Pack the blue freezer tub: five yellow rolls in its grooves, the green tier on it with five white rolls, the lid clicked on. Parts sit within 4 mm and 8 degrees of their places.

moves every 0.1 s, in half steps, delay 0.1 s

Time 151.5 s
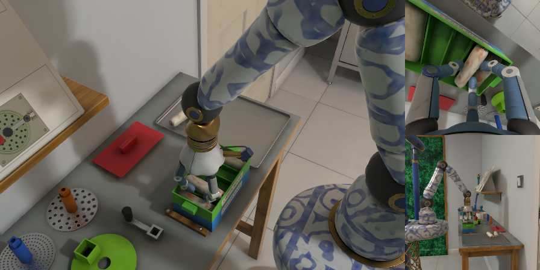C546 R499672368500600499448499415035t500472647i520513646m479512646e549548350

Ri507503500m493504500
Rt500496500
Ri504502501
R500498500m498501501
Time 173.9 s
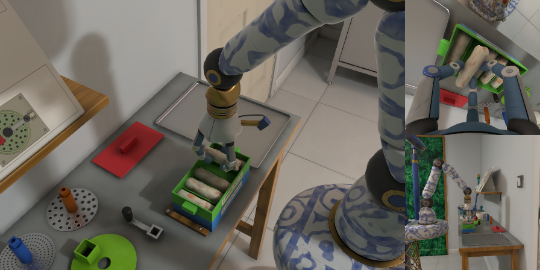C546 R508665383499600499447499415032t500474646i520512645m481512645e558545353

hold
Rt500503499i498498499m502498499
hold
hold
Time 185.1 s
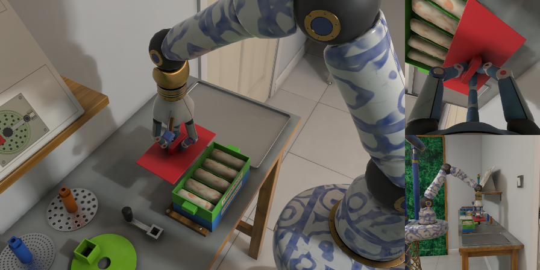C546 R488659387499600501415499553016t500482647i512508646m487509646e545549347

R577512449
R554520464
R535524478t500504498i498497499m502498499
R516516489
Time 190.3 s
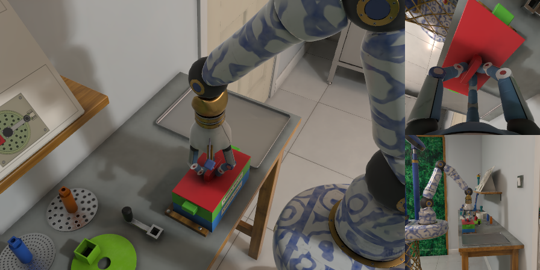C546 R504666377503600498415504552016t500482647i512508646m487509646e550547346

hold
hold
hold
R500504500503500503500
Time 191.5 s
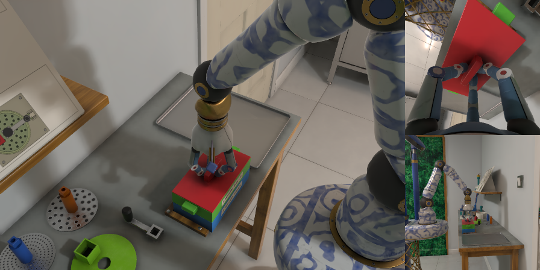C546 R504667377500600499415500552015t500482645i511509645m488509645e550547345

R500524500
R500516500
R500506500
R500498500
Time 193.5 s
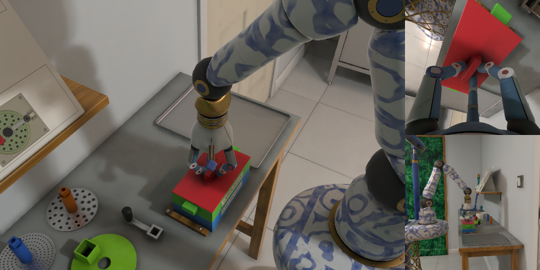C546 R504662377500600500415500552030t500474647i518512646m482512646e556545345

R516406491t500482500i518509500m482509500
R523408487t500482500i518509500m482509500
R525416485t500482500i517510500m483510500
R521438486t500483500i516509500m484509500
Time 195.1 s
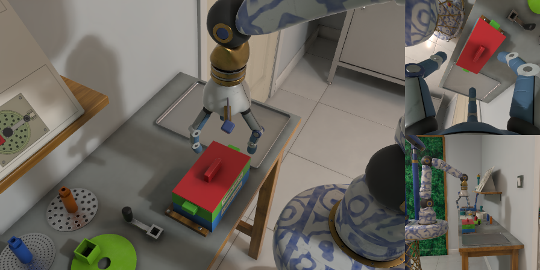C546 R510636373500600500415500552104t500440646i551530647m448530647e578541344

hold
hold
hold
hold
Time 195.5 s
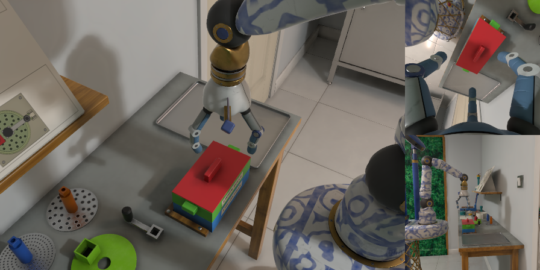C546 R510636373500600500415500552104t500440646i551530647m448530647e578541344

hold
hold
hold
hold
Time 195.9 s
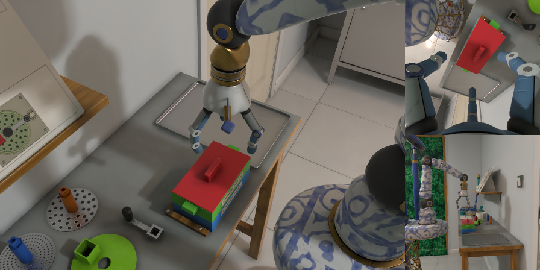C546 R510636373500600500415500552104t500440646i551530647m448530647e578541344

hold
hold
hold
hold
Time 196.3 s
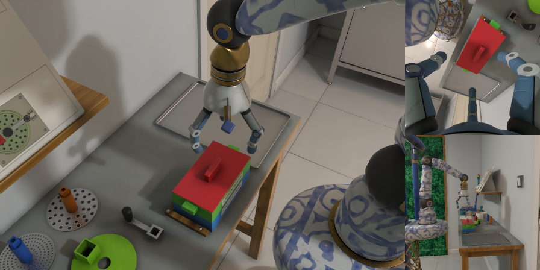C546 R510636373500600500415500552104t500440646i551530647m448530647e578541344

hold
hold
hold
hold
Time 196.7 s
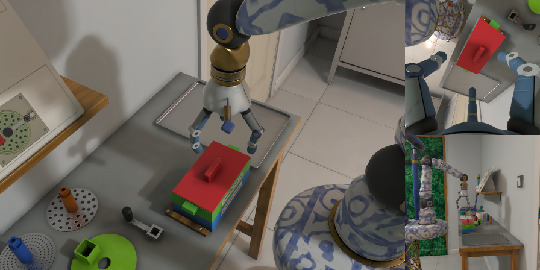C546 R510636373500600500415500552104t500440646i551530647m448530647e578541344

hold
hold
hold
hold
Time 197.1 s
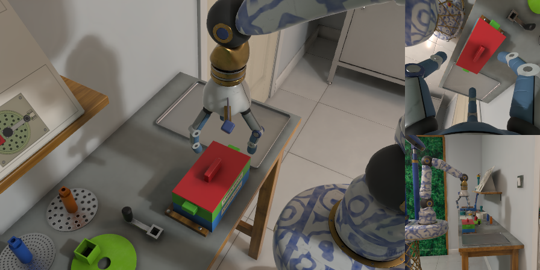C546 R510636373500600500415500552104t500440646i551530647m448530647e578541344

hold
hold
hold
hold
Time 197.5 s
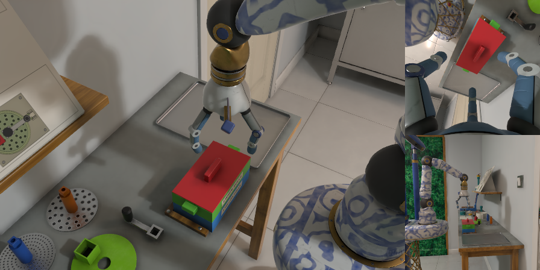C546 R510636373500600500415500552104t500440646i551530647m448530647e578541344

hold
hold
hold
hold
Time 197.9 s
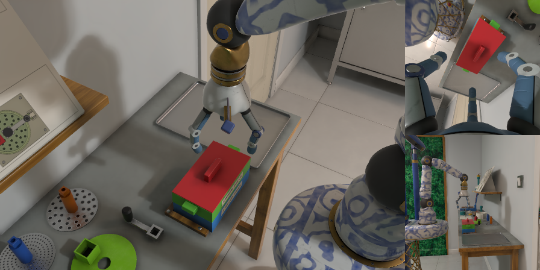C546 R510636373500600500415500552104t500440646i551530647m448530647e578541344

hold
hold
hold
hold
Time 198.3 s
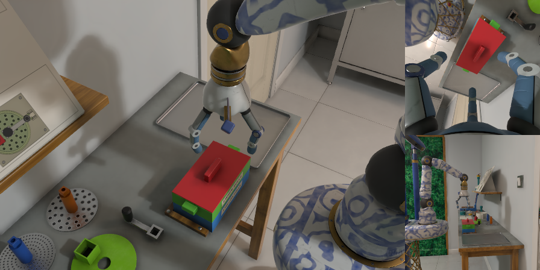C546 R510636373500600500415500552104t500440646i551530647m448530647e578541344

hold
hold
hold
hold
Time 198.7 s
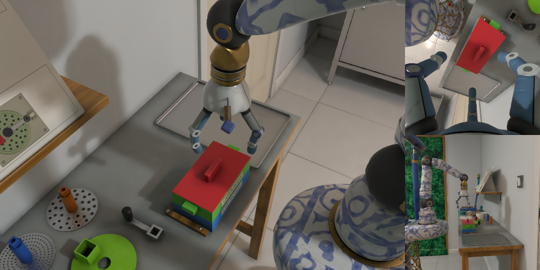C546 R510636373500600500415500552104t500440646i551530647m448530647e578541344

hold
hold
hold
hold
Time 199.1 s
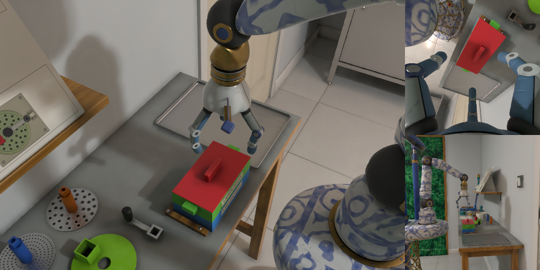C546 R510636373500600500415500552104t500440646i551530647m448530647e578541344

hold
hold
hold
hold
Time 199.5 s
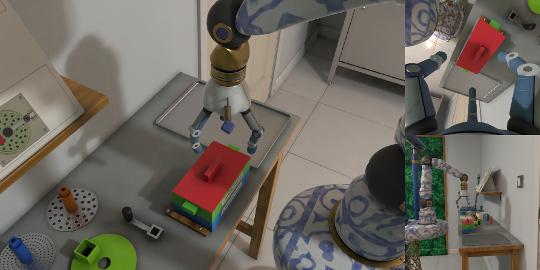C546 R510636373500600500415500552104t500440646i551530647m448530647e578541344

hold
hold
hold
hold
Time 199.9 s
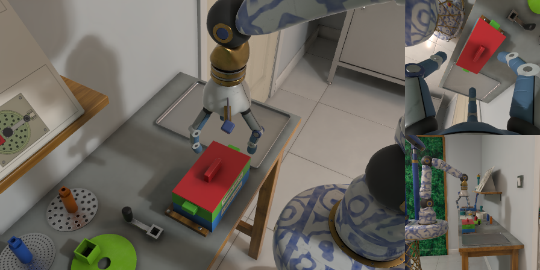C546 R510636373500600500415500552104t500440646i551530647m448530647e578541344

hold
hold
hold
hold
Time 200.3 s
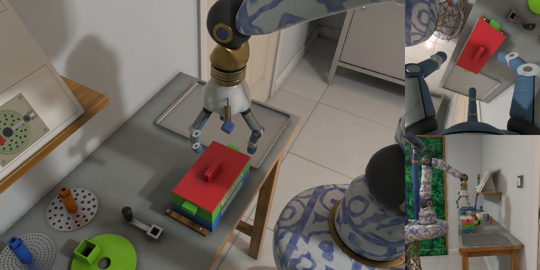C546 R510636373500600500415500552104t500440646i551530647m448530647e578541344

hold
hold
hold
hold
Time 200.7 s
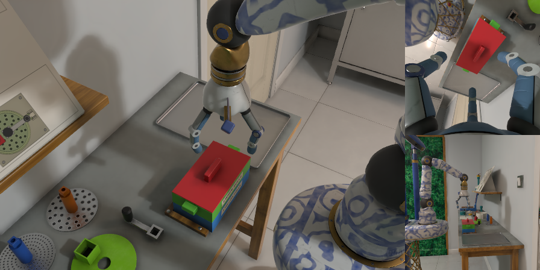C546 R510636373500600500415500552104t500440646i551530647m448530647e578541344

hold
hold
hold
hold
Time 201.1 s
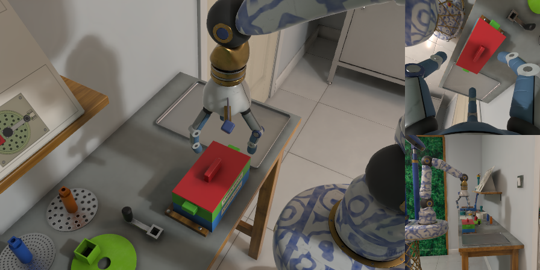C546 R510636373500600500415500552104t500440646i551530647m448530647e578541344

hold
hold
hold
hold
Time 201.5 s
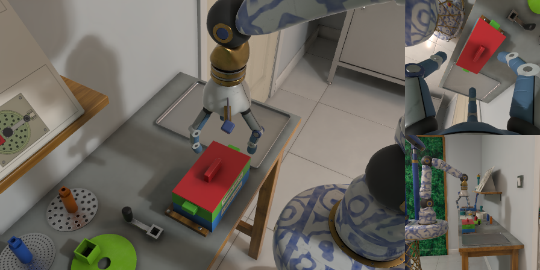C546 R510636373500600500415500552104t500440646i551530647m448530647e578541344

hold
hold
hold
hold
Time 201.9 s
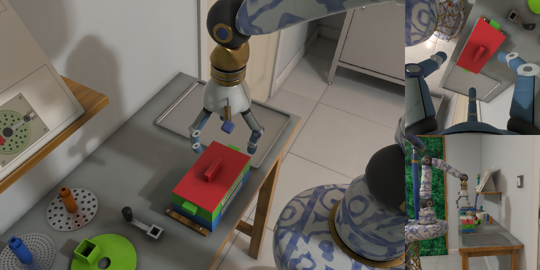C546 R510636373500600500415500552104t500440646i551530647m448530647e578541344

hold
hold
hold
hold
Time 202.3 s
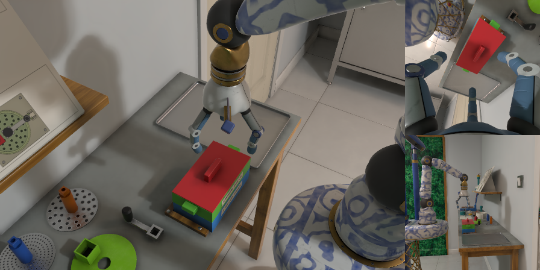C546 R510636373500600500415500552104t500440646i551530647m448530647e578541344

hold
hold
hold
hold
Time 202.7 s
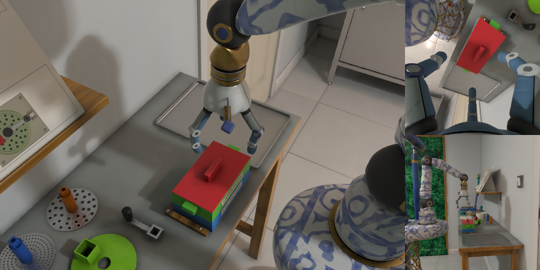C546 R510636373500600500415500552104t500440646i551530647m448530647e578541344

done
